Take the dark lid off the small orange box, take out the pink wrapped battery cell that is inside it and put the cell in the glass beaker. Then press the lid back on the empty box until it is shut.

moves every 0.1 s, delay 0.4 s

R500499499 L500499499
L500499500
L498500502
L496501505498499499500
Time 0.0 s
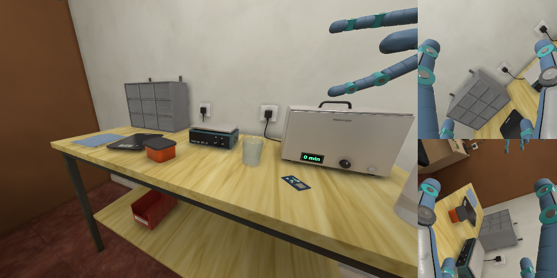C518 R545480300406507535529459587126t500427623i572500623m500572623r428500623e599536241 L439441322548508587587509451126t500573623i573500623m500427623r427500623e354474256

L494503509496498498500e501504504
L493505513496498498500e502508507
L491507517495498498500e503511508
L490510520493497498500e503509509
L490513522491497497500e504510511
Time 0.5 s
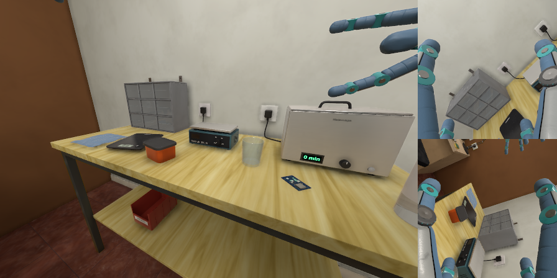C518 R545480300406507535529459587126t500427623i572500623m500572623r428500623e599536240 L439442323548508587587508451126t500573623i573500623m500427623r427500623e354474256

L490517525490497497500e504513512
L491522528489498498500e507513515
L494525529488498498500e508513517
L497529529487499499500e510514519
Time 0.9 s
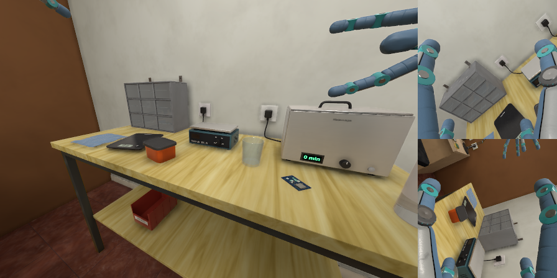C518 R545480300406507535529459587126t500427623i572500623m500572623r428500623e599536240 L435446331545514588589501454126t500573623i573500623m500427623r427500623e355478260

L501534530486500500500e512513521
L506538530485500501500e514512524
L511541528485501502500e515511524
L515542526485503504500e517509525
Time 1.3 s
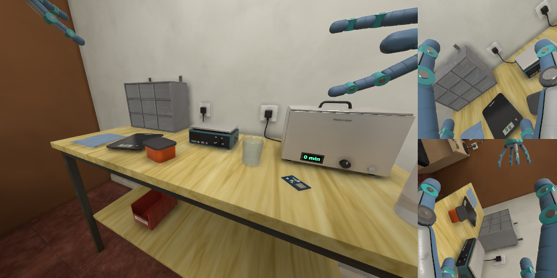C518 R545480300406507535529459587126t500427623i572500623m500572623r428500623e599536240 L431455343543527586590490458126t500573623i573500623m500427623r427500623e358483266

L519544523484504506500e519507526
L523545519484505507500e522506527
L526545516485506508500e523501527
L527544513485506510500e523498526
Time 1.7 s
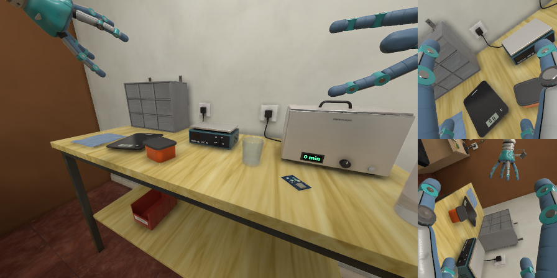C518 R545480300406507535529459587126t500427623i572500623m500572623r428500623e599536241 L433472356543546578590482461126t500573623i573500623m500427623r427500623e364488276

L526542509486506512500e526498526
L525539506488507513500e527496525
L523536505489507514500e526493523
L520532503490507515500e526491521
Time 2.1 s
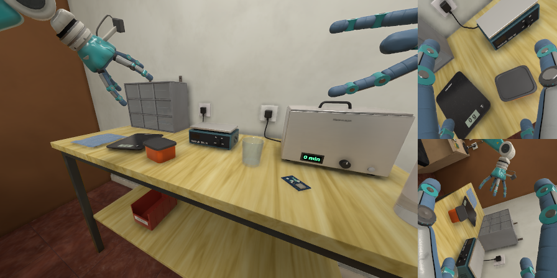C518 R545480300406507535529459587126t500427623i572500623m500572623r428500623e599536240 L443493364542567561589482458126t500573623i573500623m500427623r427500623e373491288

L516528501491507515500e525488519
L512524501492506515500e526487518
L509520501494505515500e524488515
L506516502495504515500e523488513
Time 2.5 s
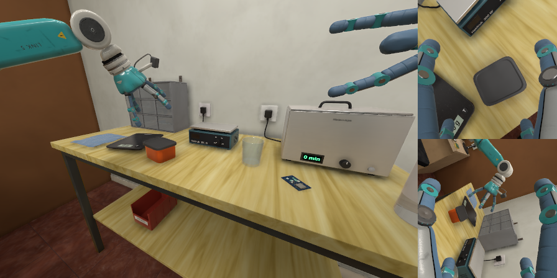C518 R545480300406507535529459587126t500427623i572500623m500572623r428500623e599536240 L453511368533584543587490452126t500573623i573500623m500427623r427500623e384488299

L502511502496504514500e519487510
L500508502497503513500e518487509
L499505502498502511500e517488508
L498502502499502510500e514490506
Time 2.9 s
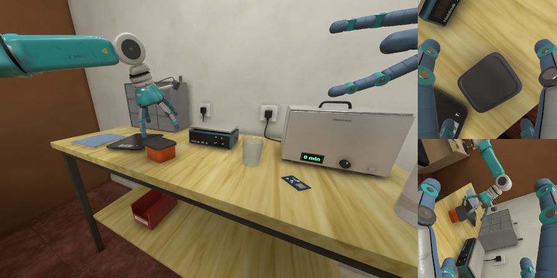C518 R545480300406507535529459587126t500427623i572500623m500572623r428500623e599536240 L459523368515594530583504445126t500573623i573500623m500427623r427500623e395483307

L497500502499502508500
L497500502499501507500e509493503
L498499501500501505500
hold
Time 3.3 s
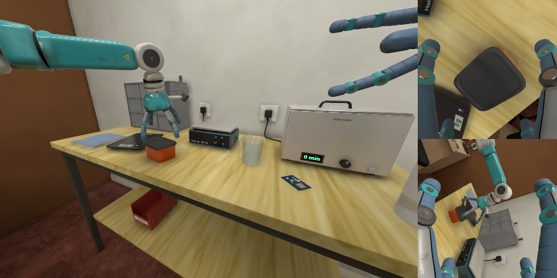C518 R545480300406507535529459587126t500427623i572500623m500572623r428500623e599536240 L459527369498597524579517441126t500573623i573500623m500427623r427500623e403478311

L499498499500500501500
hold
hold
hold
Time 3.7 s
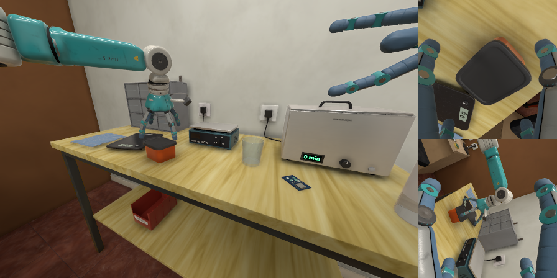C518 R545480300406507535529459587126t500427623i572500623m500572623r428500623e599536240 L457528371488596524575524439126t500573623i573500623m500427623r427500623e407474312

hold
L500498499
L500497499
hold
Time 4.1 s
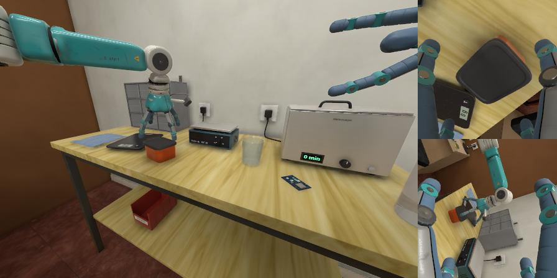C518 R545479300406507535529459587126t500427623i572500623m500572623r428500623e599536241 L457528371487596523575525439126t500573623i573500623m500427623r427500623e408474312

hold
hold
L496504501497499500500t500498501i496500501m500504501r504500501
L492511503494499501500t500489504i484500505m500516505r516500505
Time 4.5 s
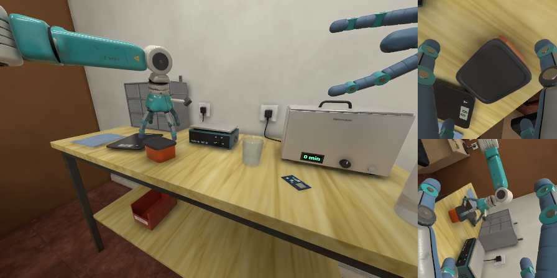C518 R545479300406507535529459587126t500427623i572500623m500572623r428500623e599536241 L457528371487596523575525439126t500573623i573500623m500427623r427500623e408474312

L491518504492499501500t500496501i494500502m500506502r506500502
L492522504493499501500t500488503i482500504m500518504r518500504
L494523503496499501500t500504497i506500497m500494497r494500497
L497523501t500498500i496500500m500504500r504500500
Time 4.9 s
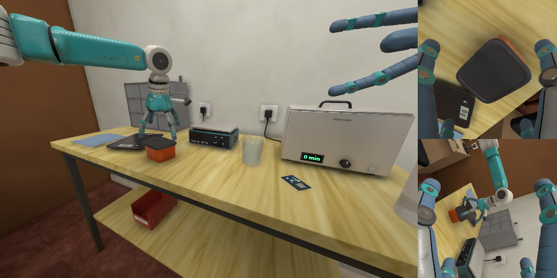C518 R545479300406507535529459587126t500427623i572500623m500572623r428500623e599536241 L457528371487597522576524439126t500572623i572500623m500428623r428500623e408475313

L498520500t500490501i485500501m500515501r515500501
L499516500t500504498i507500497m500493497r493500497
L500508500m500489497
Lt500509497m500488496
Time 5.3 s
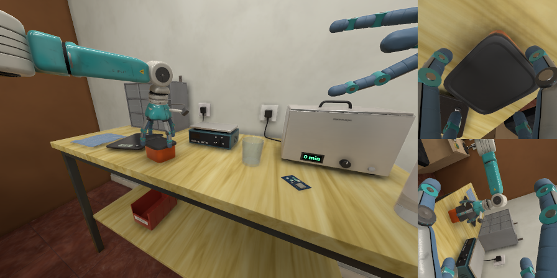C518 R545480300406507535529459587126t500427623i572500623m500572623r428500623e599536240 L453538372486598512576519438108t500563626i559500627m500441627r441500627e411479313

L500499499t500504499i508500498m500493498r492500498
Lt500501500m500499499
hold
Lt500493501i496500500m500505501r504500500
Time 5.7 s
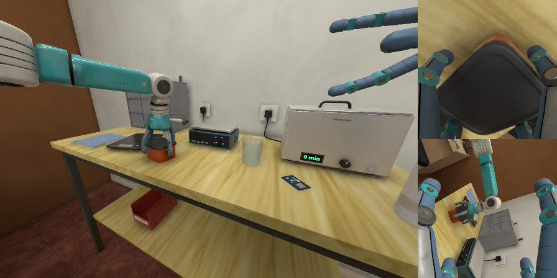C518 R545480300406507535529459587126t500427623i572500623m500572623r428500623e599536241 L453545373485598512576519438118t500567624i562500625m500435625r438500625e412483313

Lt500492500i495500500m500506500r505500500
Lt500494500m500506500
Li496500500m500505500r504500500
Lt500499500i496500500m500505500r504500500
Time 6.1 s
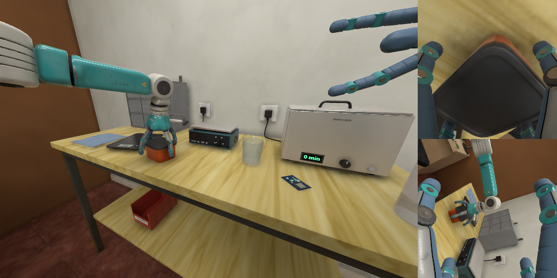C518 R545479300406507535529459587126t500427623i572500623m500572623r428500623e599536241 L453545373485598512576519438126t500570623i570500623m500430623r430500623e412483313

Lt500499500i496500500m500505500r504500500
Lt500498500i496500500m500505500r504500500
Lt500497500i496500500m500505500r504500500
Lt500501500i496500500m500501500r504500500
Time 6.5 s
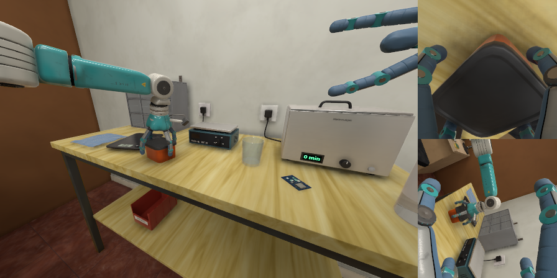C518 R545479300406507535529459587126t500427623i572500623m500572623r428500623e599536241 L453545373485598512576519438113t500563623i564500623m500436623r436500623e412483313

Li496500500r505500500
Li496500500r505500500
Li495500500r505500500
Li495500500r505500500
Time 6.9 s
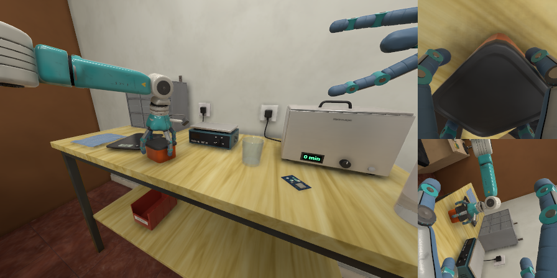C518 R545479300406507535529459587126t500427623i572500623m500572623r428500623e599536241 L453545373485598512576519438108t500561623i560500623m500441623r440500623e412483313

Li495500500r505500500
Li495500500r505500500
Li495500500r505500500
Li495500500r505500500
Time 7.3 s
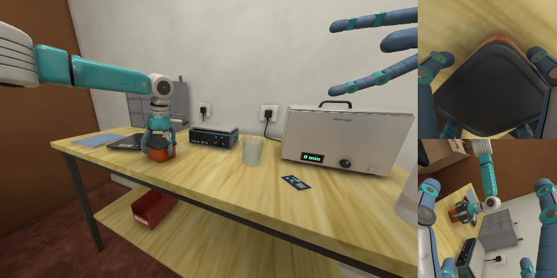C518 R545479300406507535529459587126t500427623i572500623m500572623r428500623e599536241 L453545373485598512576519438110t500564623i555500623m500440623r446500623e412483313

Li495500500r505500500
Li495500500r505500500
Li499500500m500501500r505500500
Lt500487501i490500499m500512501r510500499
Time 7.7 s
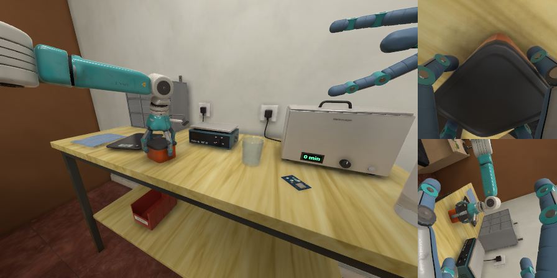C518 R545479300406507535529459587126t500427623i572500623m500572623r428500623e599536241 L453545373485598512576519438110t500564623i549500623m500440623r451500623e412483313

Lt500471499i470500493m500534498r529500493
Lt500459495i453500482m500553489r545500482
Lt500460493i450500477m500558484r549500477
hold
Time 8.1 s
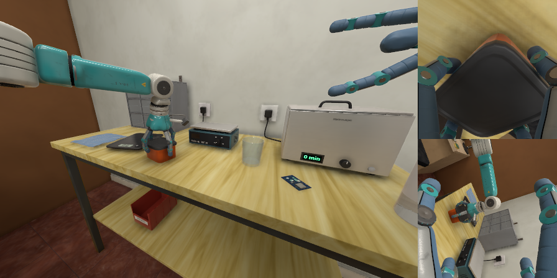C518 R545479300406507535529459587126t500427623i572500623m500572623r428500623e599536241 L453545373485598512576519438111t500564623i546500623m500440623r455500623e412483313

hold
Li451499477m500556485r548499477
hold
hold
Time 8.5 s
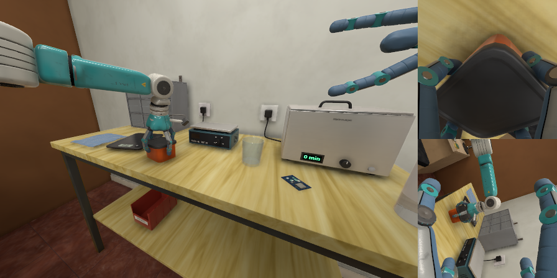C518 R545479300406507535529459587126t500427623i572500623m500572623r428500623e599536241 L453545373485598512576519438101t500557623i544500623m500442623r457500623e412483313

Lt500480500i472499493m500530498r528499493
Lt500500501i500500501m500500501r501500500
Lt500501500i501500500m500499500r499500500
Lt500502500i502500500m500498500r498500500
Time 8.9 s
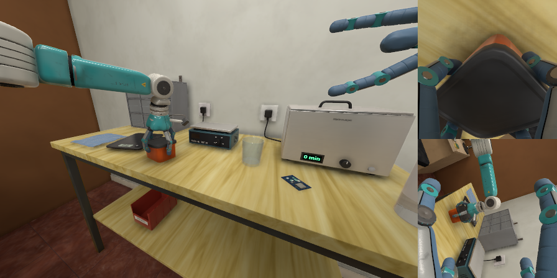C518 R545479300406507535529459587126t500427623i572500623m500572623r428500623e599536241 L453545373485598512576519438100t500556622i544500623m500443623r457500623e412483313

Lt500502500i503500500m500498500r497500500
Lt500505500i511500500m500494500r488500500
Lt500513500i521500500m500487500r477500500
Lt500510500m500489500r480500500
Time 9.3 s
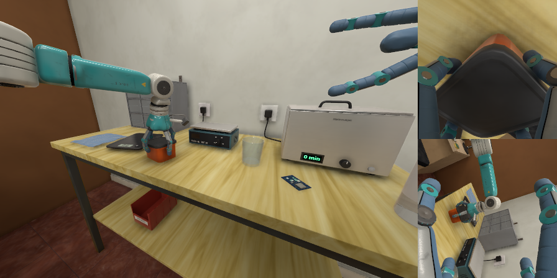C518 R545479300406507535529459587126t500427623i572500623m500572623r428500623e599536241 L453545373485598512576519438106t500559622i546500624m500440623r455500623e412483313

Lt500503500i511500499m500494500r488500499
Lm500502500
Lt500497501m500505501
Lm500506500
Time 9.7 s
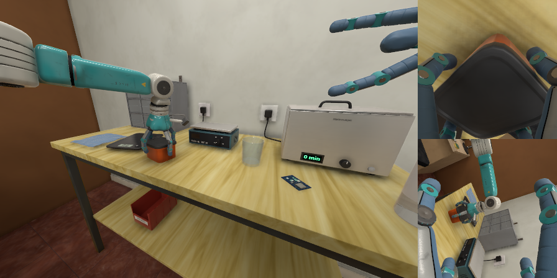C518 R545479300406507535529459587126t500427623i572500623m500572623r428500623e599536241 L453545373485598512576519438119t500565622i556500624m500432623r444500624e412483313

hold
hold
hold
Lm500499500
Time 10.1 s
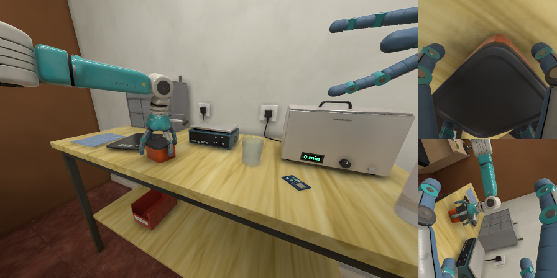C518 R545480300406507535529459587126t500427623i572500623m500572623r428500623e599536241 L453545373485598512576519438126t500568623i567500623m500429623r433500623e412483313

L500497499499500499500
L500496499499500498500
L499494500498500497500
L499493500496500495500
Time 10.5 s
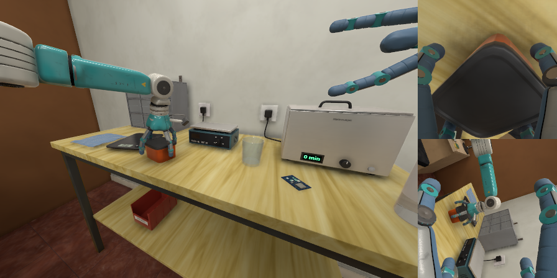C518 R545479300406507535529459587126t500427623i572500623m500572623r428500623e599536241 L453545373485598512576519438121t500568623i567500623m500433623r432500623e412483313

L499491499494500493500
L499491499494500493500
L499492499495500494500
L500494499496501495500
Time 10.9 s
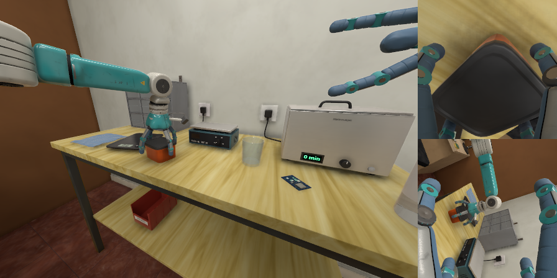C518 R545479300406507535529459587126t500427623i572500623m500572623r428500623e599536241 L453544373488599510577516438122t500568623i567500623m500432623r432500623e412482313

L499496500
hold
hold
hold
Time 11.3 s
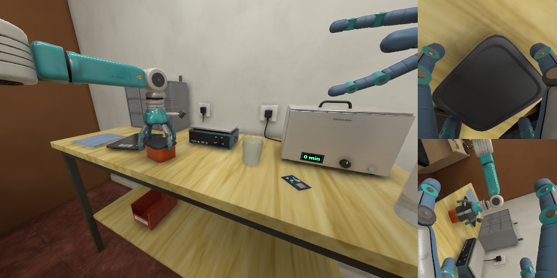C518 R545479300406507535529459587126t500427623i572500623m500572623r428500623e599536241 L453541373498600502578503437122t500568623i567500623m500432623r432500623e411482313

Lt500495500i495500500m500505500r505500500
hold
Li495500500r505500500
Lt500498500i495500500m500504500r505500500
Lt500498500i495500500m500504500r505500500
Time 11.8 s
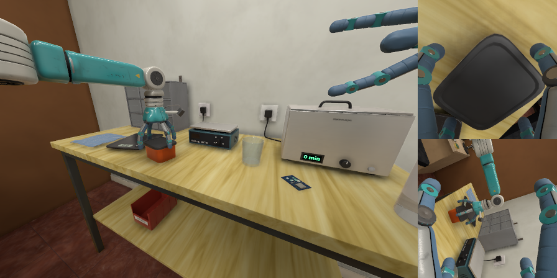C518 R545479300406507535529459587126t500427623i572500623m500572623r428500623e599536241 L453540373500600500577500436122t500568623i567500623m500432623r432500623e411482313

Lt500498500i495500500m500504500r505500500
Lt500502500i495500500m500499500r505500500
Li495500500r505500500
Li495500500r505500500
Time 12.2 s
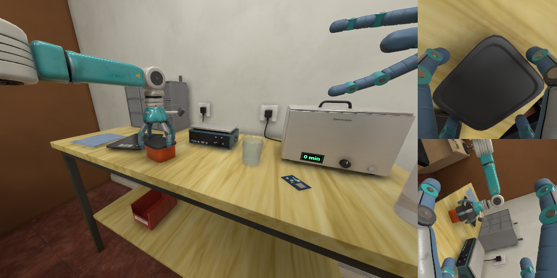C518 R545479300406507534529459587126t500427623i572500623m500572623r428500623e599536241 L453540373500600500577500436112t500563623i561500623m500438623r439500623e411482313

Li495500500r505500500
Li495500500r505500500
Li495500500r505500500
Li495500500r505500500
Lt500494500m500504501
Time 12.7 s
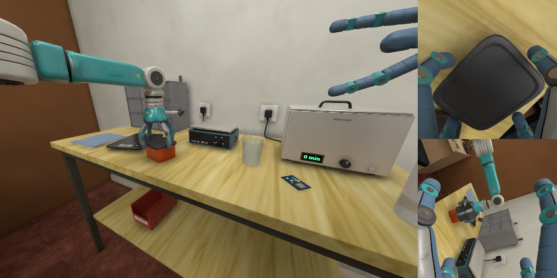C518 R545479300406507535529459587126t500427623i572500623m500572623r428500623e599536241 L453540373500600500577500436114t500565623i554500623m500437623r446500623e411482313

Lt500487501i487500500m500513502r513500500
Lt500482501i479500498m500522502r521500498
Lt500483501i476500497m500524501r524500497
hold
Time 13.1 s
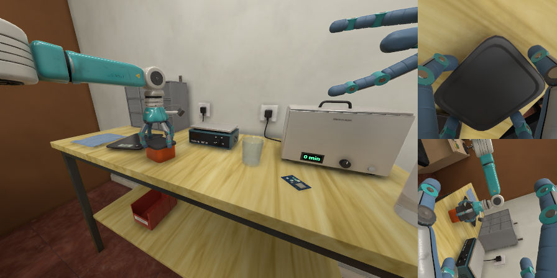C518 R545479300406507535529459587126t500427623i572500623m500572623r428500623e599536241 L453540373500600500577500436114t500565623i551500623m500437623r449500623e411482313

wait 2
L500491499
L501482498
L504475497
L510474494
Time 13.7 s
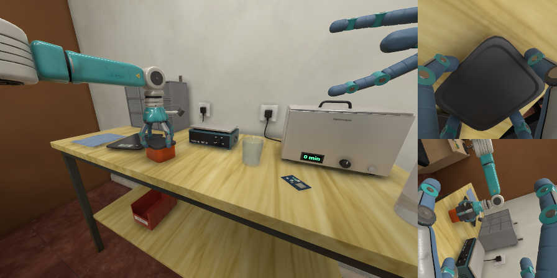C518 R545479300406507535529459587126t500427623i572500623m500572623r428500623e599536241 L453540373500600500577500436108t500561623i549500623m500440624r451500623e411482313

L524482487
L538492480
L547500476
L552504474
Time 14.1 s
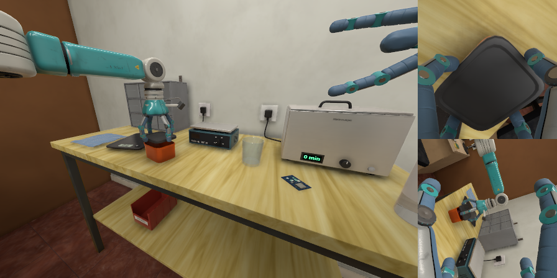C518 R545479300406507534529459587126t500427623i572500623m500572623r428500623e599536241 L454533372500600500577500436108t500561623i549500623m500440624r451500623e411479313

L552508473
L548514475
L533527483
L517539491
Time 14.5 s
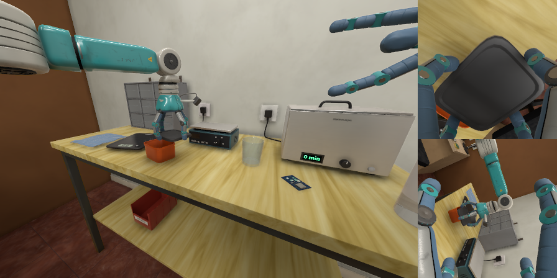C518 R545480300406507534529459587126t500427623i572500623m500572623r428500623e599536241 L471531364500600500577500436108t500561623i549500623m500440624r451500623e416477315

L505537496
L501527499
L499518500
L499513499
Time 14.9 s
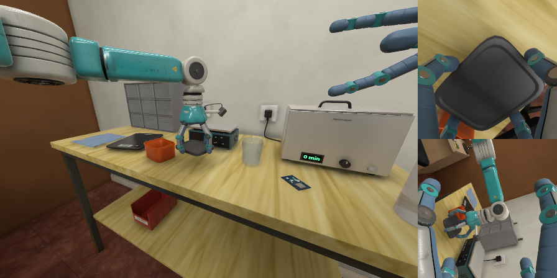C518 R545480300406507535529459587126t500427623i572500623m500572623r428500623e599536241 L488540355500600500577500436108t500561623i549500623m500440624r451500623e427482316

hold
L500500499
hold
hold
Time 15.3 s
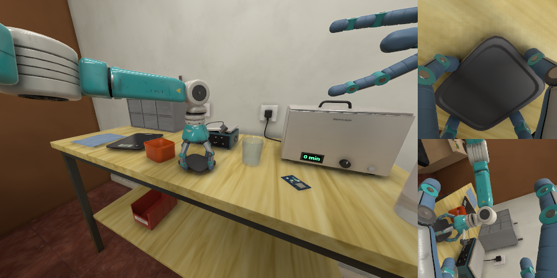C518 R545479300406507535529459587126t500427623i572500623m500572623r428500623e599536241 L489552355500600500577500436108t500561623i549500623m500440624r451500623e429488315

Lt500491501i488500499m500511501r512500499
Lt500499500i500500501m500500501r500500501
Lt500502500i501500500m500498500r499500500
Lt500503500i503500500m500498500r497500500
Lt500504500i503500500m500497500r496500500
Lt500506500i512500500m500492500r488500500
Li515500500m500492500r480500499
Lr479500498
Lt500499500m500500499r490500499
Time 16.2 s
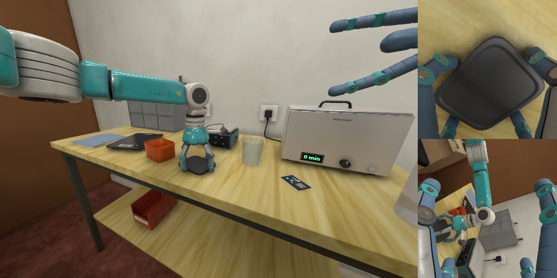C518 R545480300406507535529459587126t500427623i572500623m500572623r428500623e599536241 L489553355500600500577500436113t500563623i552500623m500437624r449500623e430489315

Lt500499500m500503499r499500500
Lt500499500r504500501
hold
hold
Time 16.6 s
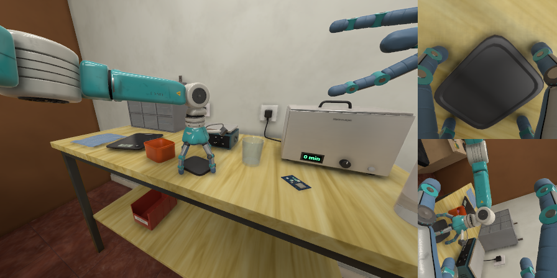C518 R545480300406507535529459587126t500427623i572500623m500572623r428500623e599536241 L489553355500600500577500436126t500569623i565500624m500429624r432500623e430489315

L500492499t500505500i506500500m500495500r496500500
L500484499r496500500
L500473500i504500500
L499464500
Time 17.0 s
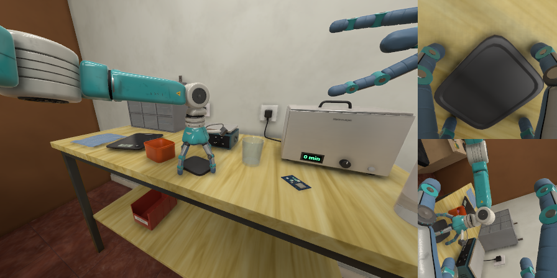C518 R545479300406507534529459587126t500427623i572500623m500572623r428500623e599536241 L489553355500600500577500436123t500568623i567500623m500432623r431500623e429489315

L495456502
L490453505
L476463513
L463477520
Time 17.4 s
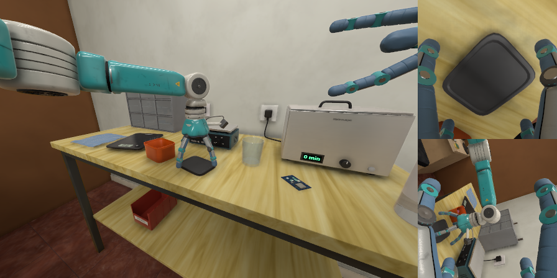C518 R545479300406507534529459587126t500427623i572500623m500572623r428500623e599536241 L489545355500600500577500436126t500573623i573500623m500427623r427500623e429486315

L455488525
L455493525
L460494523
L466495519
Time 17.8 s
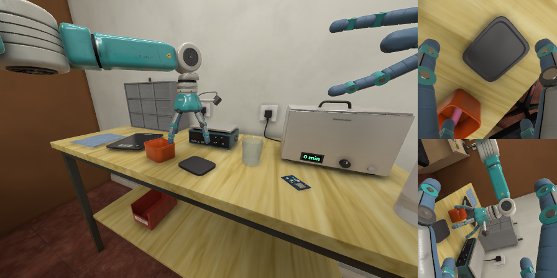C518 R545480300406507534529459587126t500427623i572500623m500572623r428500623e599536241 L482529359500600501577500436126t500573623i573500623m500427623r427500623e425477316

L475496514
L484497508
L492497504
hold
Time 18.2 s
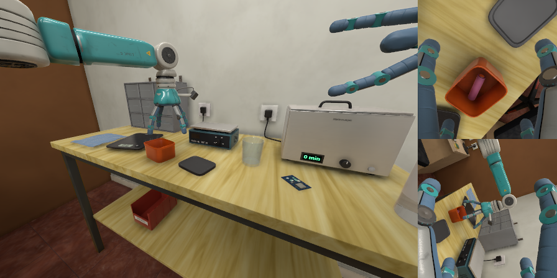C518 R545479300406507535529459587126t500427623i572500623m500572623r428500623e599536241 L464526370500600500577500436126t500573623i573500623m500427623r427500623e417475315

hold
hold
Lt500494502i497500501m500503501r503500501
Lt500471509i485500506m500516506r513500505
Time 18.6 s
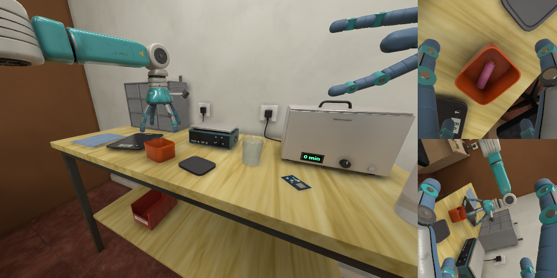C518 R545479300406507535529459587126t500427623i572500623m500572623r428500623e599536241 L457525373500600500577500436126t500573623i573500623m500427623r427500623e415474314

Lt500444507i466500509m500535509r532500509
Lt500423493i456500507m500546507r544500507
Lt500428478i458500503m500543503r541500504
Lm500528499r527500500
Lt500479486
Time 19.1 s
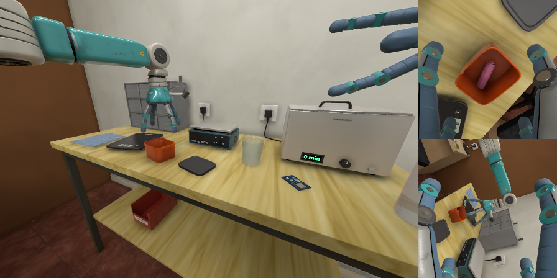C518 R545479300406507535529459587126t500427623i572500623m500572623r428500623e599536241 L458525373500600500577500436110t500558629i566500626m500434626r433500626e415474314

Li492500499m500505499r509500499
Lt500495496i496500499m500504499r506500499
Lt500508503m500492500
Lt500506502m500492500
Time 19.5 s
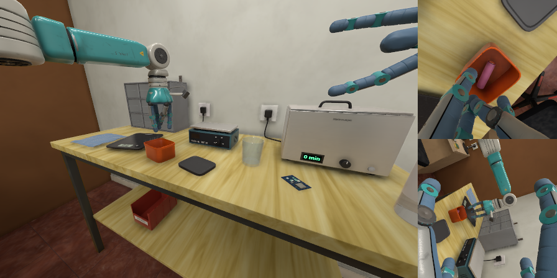C518 R545479300406507535529459587126t500427623i572500623m500572623r428500623e599536241 L458525373500600500577500436000t500481614i524500632m500476632r475500632e415474314

Lt500507501m500487500
Lt500501495m500482500
Lt500497493m500480499
Lt500495490m500480498
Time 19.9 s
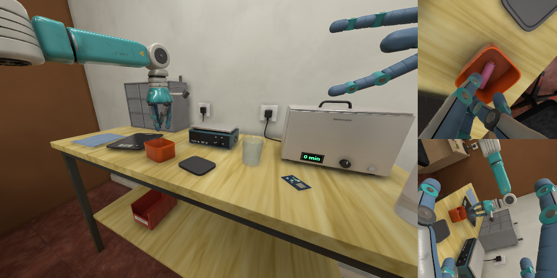C518 R545479300406507534529459587126t500427623i572500623m500572623r428500623e599536241 L458525373500600500577500436000t500483615i518500631m500473632r482500631e415474314

Lt500494489m500482497
Lt500495489m500484496
Lt500496489m500485496
Lt500497489m500486495
